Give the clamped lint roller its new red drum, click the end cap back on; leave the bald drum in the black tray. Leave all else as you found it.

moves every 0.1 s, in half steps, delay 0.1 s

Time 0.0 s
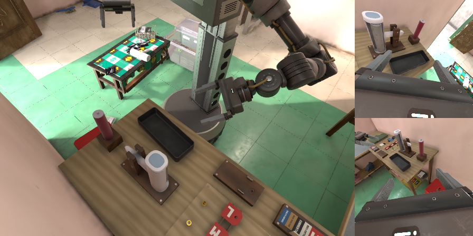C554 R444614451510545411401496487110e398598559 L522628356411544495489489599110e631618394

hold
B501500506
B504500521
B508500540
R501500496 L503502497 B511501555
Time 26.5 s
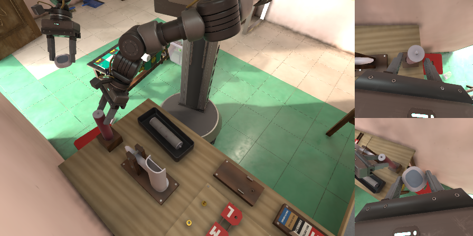C554 R404616396494574433400500509061e372572490 L439646356451580464446505584056e529566379

hold
hold
L502498501497500501474
hold
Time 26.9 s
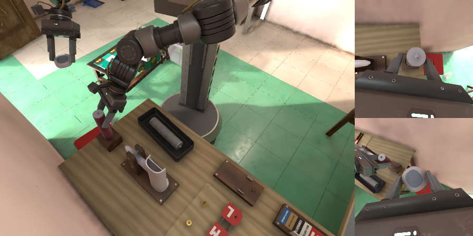C554 R404616396494574433400500509061e372572490 L437649355452580464446505584056e528568380

L500500500500500500500
hold
hold
hold
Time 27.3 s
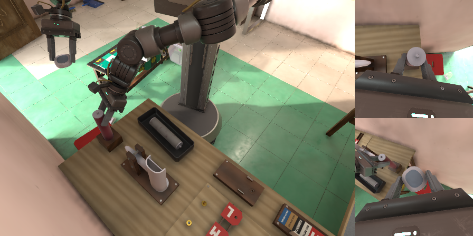C554 R404616396494574433400500509061e372572490 L437649355452580464446505584037e528568380

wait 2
L499480502500500500490
L499458502
L499434504
L503430503
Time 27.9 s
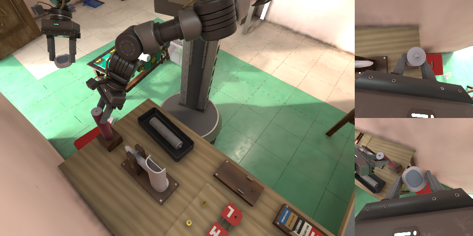C554 R404616396494574433400500509061e372572490 L437642355452580464446505584037e529563379

L525434495500496500500
L552450483502492501500
L582478471502488501500
L601500465503488503500
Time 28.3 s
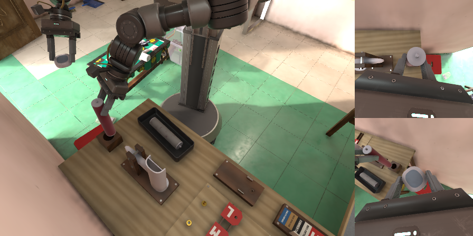C554 R404616396494574433400500509061e372572490 L445632353453580462442505582037e536556375

L611512461503486503500
L609512459504486501500e590494459
L605512458502486501500e588494467
L605512453502488501500e591496470
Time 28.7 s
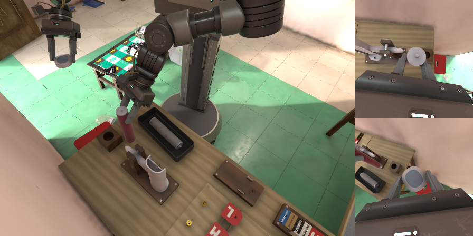C554 R404616396494574433400500509061e372572490 L464634346455580460436502577037e550555368

L600512448502488501500
L599512439502488501500
L595512431502488501500
L585510428502490501500
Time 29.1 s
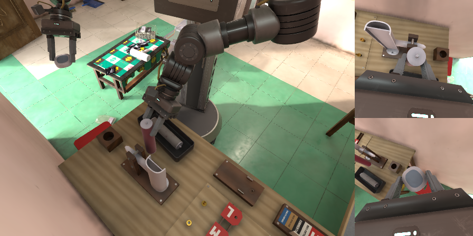C554 R404616396494574433400500509061e372572490 L486637334458580457429501571037e572556362

L566510429502492501500
L546510433
L525512441500496500500
L509510452
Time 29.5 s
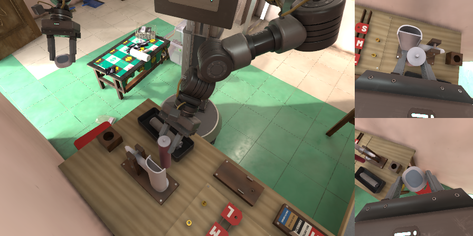C554 R404616396494574433400500509061e372572490 L496638322459580456427500568037e580558361

L500504473
hold
L500498500
hold
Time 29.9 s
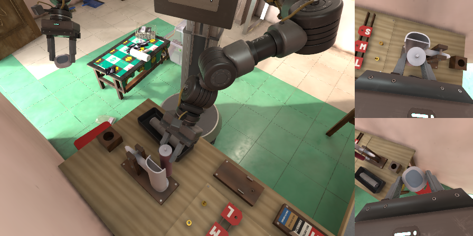C554 R404616396494574433400500509061e372572490 L496639317460580455426500567037e580560360

hold
hold
hold
L492502491
L484506483e479502502
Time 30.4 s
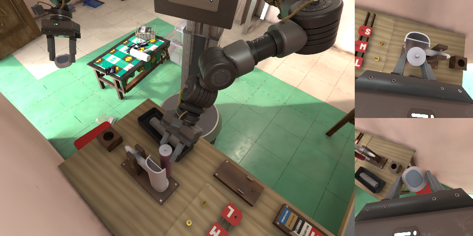C554 R404616396494574433400500509061e372572490 L496640316460580455426500567037e580560360

L481510481499500502500
L484512484
L490514491
L497514495
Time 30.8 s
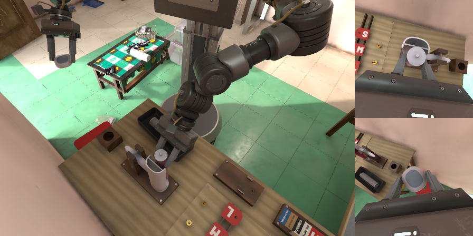C554 R404617396494574433400500509061e372572490 L492642313459580455426500567037e576562361

L502514501
L502516501
L500516500
L500514500
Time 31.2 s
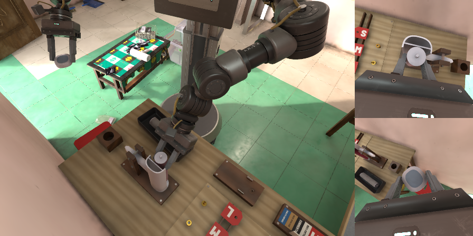C554 R404616396494574433400500509061e372572490 L493645313459580455426500567037e575564361

L500508500
hold
hold
L500500500500500500510
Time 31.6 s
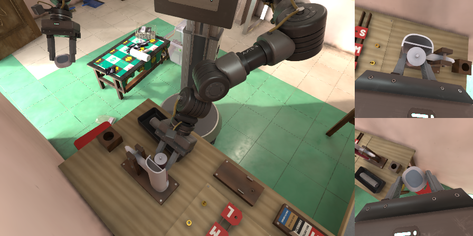C554 R404616396494574433400500509061e372572490 L493646313459579455426500567036e575565361

hold
hold
hold
hold
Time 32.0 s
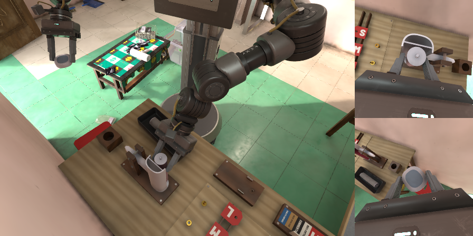C554 R404616396494574433400500509061e372572490 L493646313459580455426500567046e575565361

hold
L500498500500500500510
hold
hold
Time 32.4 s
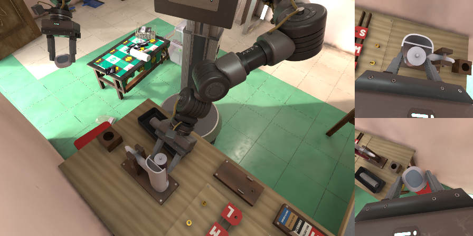C554 R404616396494574433400500509061e372572490 L492646313459580455426500567056e575565361

hold
R509500492500498500500 L508496509
R524500478500496500500 L520490523
R545502457502494501500 L535478536
R563502438502492501500 L546468546
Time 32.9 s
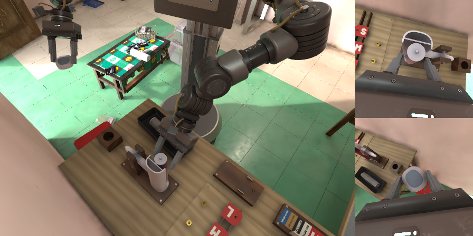C554 R406617393495574433400500508061e372573488 L495645316459579455426500567056e577564360

R576502423500490500500 L561462527
R582502419500488500500e536498398 L576466490
R583504417499488502500e542496398 L584474451
R583504417499488502500 L585484430
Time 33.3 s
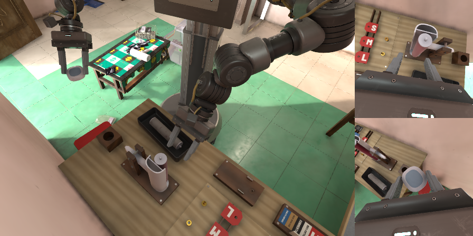C554 R423617377500575434400500499061e380573465 L509637317459579455426500567056e593558361

R583504415498488499500 L584488419e556496507
R583504417498488499500 L584488419e550492509
R582504419500488500500 L581486421
R584502419500488500500 L578486424
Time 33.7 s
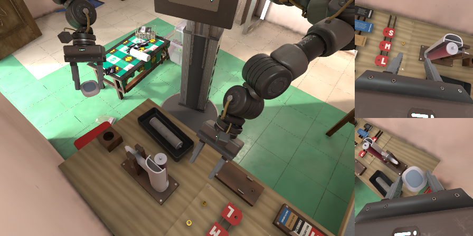C554 R437618362505575433400500492061e387574451 L523635303459580455426500567056e601557362

R584502417500488500500 L566490435
R584504417498488499500 L552492449
R583504417498488499500 L530496470
R579504420498488499500 L512498487
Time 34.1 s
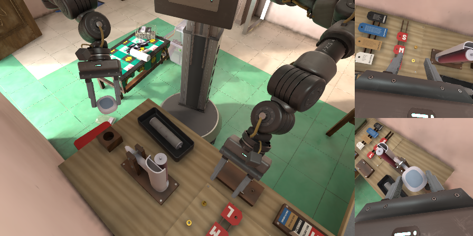C554 R455619344511575434401500483061e404574433 L536634291459580455426500567056e607558363

R580502418500488500500
R582502419500488500500
R582502419498488499500
R584504419497488501500
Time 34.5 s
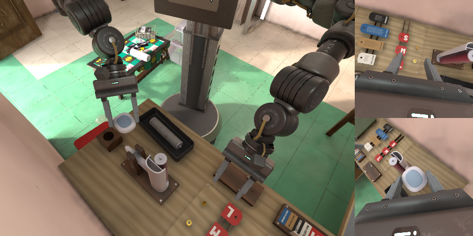C554 R471620328517575436403500475061e422573421 L536634290459580455426500567056e607558363

R580504418497488501500 L500498500
R579504420500490500500 L500498500
R568512431500490500500
R552524449
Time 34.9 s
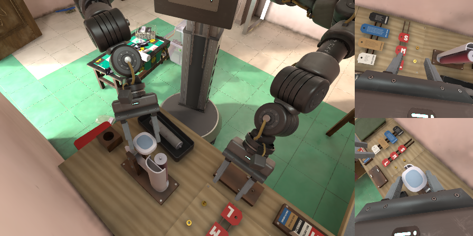C554 R487621313521575437405500468061e445570412 L536633290459580455426500567056e607558363

R531538468498496499500
R514542483498498499500
R502534494
R498518499
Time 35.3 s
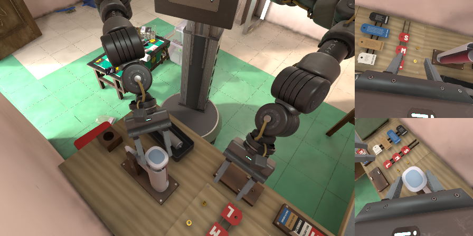C554 R491628308523575437406500466061e455573410 L536634290459580455426500567056e607558363

hold
hold
hold
R499504502
R497510501
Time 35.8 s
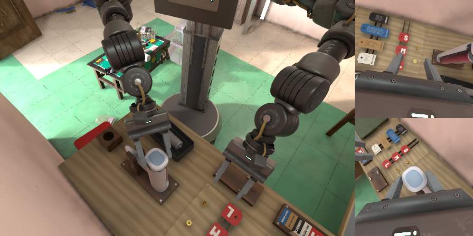C554 R491629308523574437406500466061e455574410 L536633290459580455426500567056e607558363

R497516501
R500516500
R500514500
R500512500
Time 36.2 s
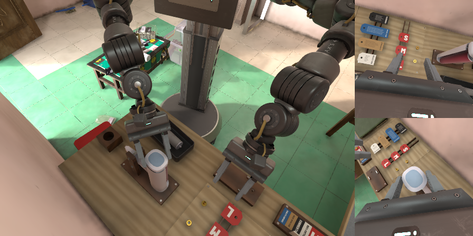C554 R491632308523574437406500466061e455576411 L536633290459580455426500567056e607558363

R501514498
R501516496
R501522496
R502526494
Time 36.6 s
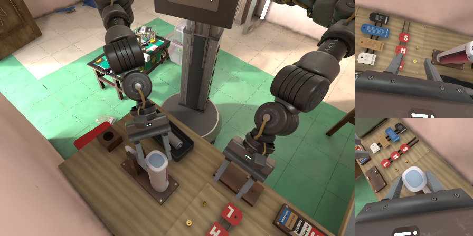C554 R491633308523574436406499466061e456577411 L536633291459579455426500567056e607558363

R502530494
R502528492
hold
hold
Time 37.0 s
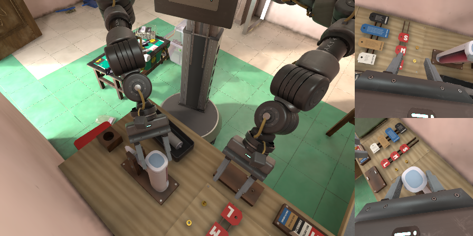C554 R491634308523574436406500466061e457577411 L536633291459579455426500567056e607558363

R501516496
R500506500
R499496502
R499490504
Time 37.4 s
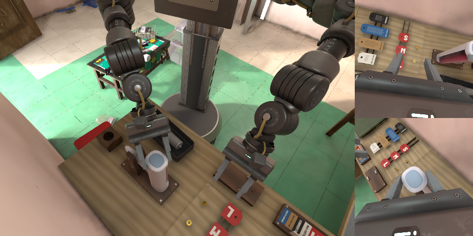C554 R491634308523574437406500466061e456577411 L536633291459579455426500567056e607558363

R499488504
hold
hold
hold
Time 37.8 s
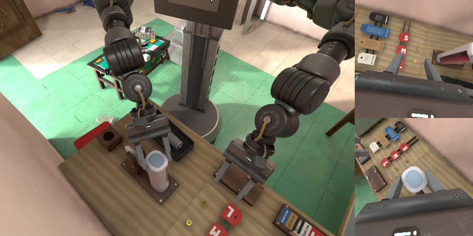C554 R491634308523575438406500465061e455577410 L536634290459580455426500567056e607558363

R501490503500500500510
R501492503500500500518
hold
R498500506
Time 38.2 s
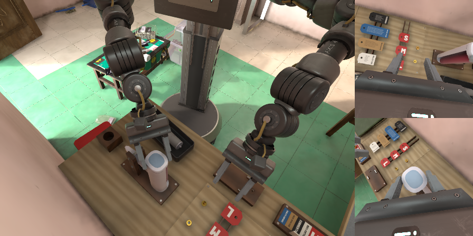C554 R491633308523575438406500465076e456576410 L536633290459580455426500567056e607558363

hold
R497502501
R495488511
R489470528
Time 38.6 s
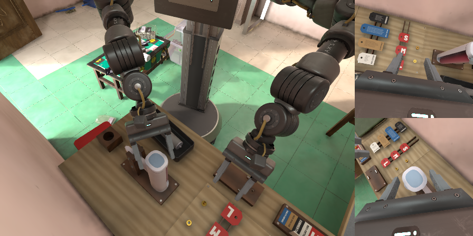C554 R491633309523575438406500466079e455576411 L536634290459580455426500567056e607558363

R476454549
R465446566
R456448574
R455456576500500500500
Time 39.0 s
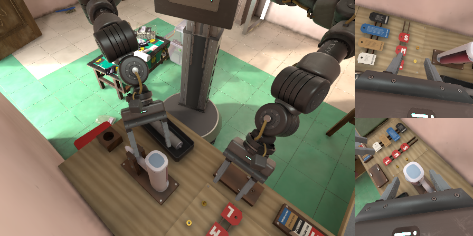C554 R487625316522575437406500466079e440574413 L536633290459580455426500567056e607558363

R464468562
R476476543
R488488524
hold
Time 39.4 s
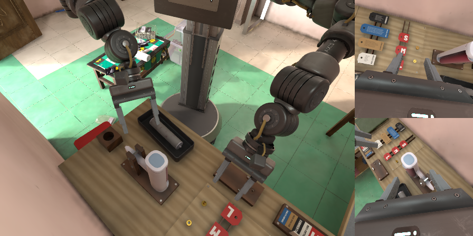C554 R479618329522574437406499466079e424572420 L536633290459580455426500567056e607558363

hold
hold
R500500500
hold
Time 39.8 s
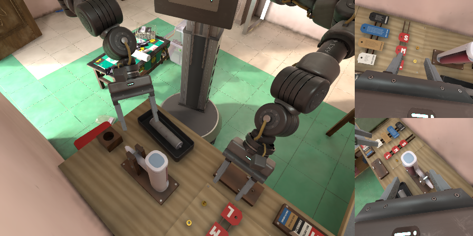C554 R479618330522575437406500466079e424572420 L536633290459580455426500567056e607558363

hold
hold
hold
hold
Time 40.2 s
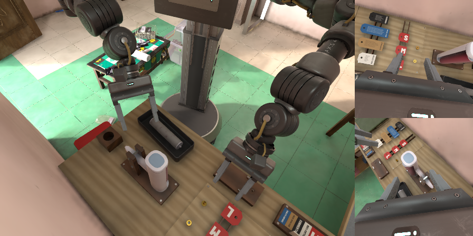C554 R479618330522575437406500466079e424572420 L536633290459580455426500567056e607558363

hold
hold
hold
hold
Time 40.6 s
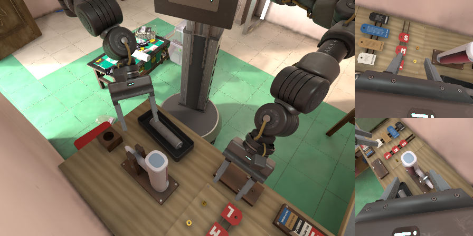C554 R479618330522575437406500466079e424572420 L536633290459580455426500567056e607558363

done
